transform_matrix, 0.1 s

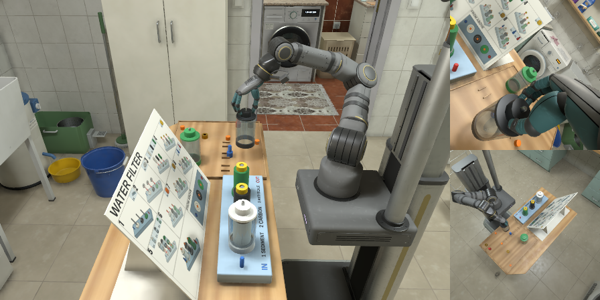R 362 -114 189, -1 0 -100, 97 23 -1, 31, tips 13 18 104, 20 61 105, 6 61 105. Base. Camera 408 883 684, 2 -84 -55, -100 -2 0
matrix: -0.233 0.972 -0.008 0.362 0.972 0.233 -0.002 -0.114 0.000 -0.008 -1.000 0.189; gripper: 0.031; thumb: 0.013 0.018 0.104; index: 0.020 0.061 0.105; middle: 0.006 0.061 0.105
base: 0.000 0.000 0.000

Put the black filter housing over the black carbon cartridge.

matrix: -0.443 0.896 -0.005 0.390 0.896 0.443 -0.004 -0.080 -0.001 -0.006 -1.000 0.223; gripper: 0.016; thumb: 0.014 0.034 0.101; index: 0.019 0.053 0.104; middle: 0.005 0.053 0.103
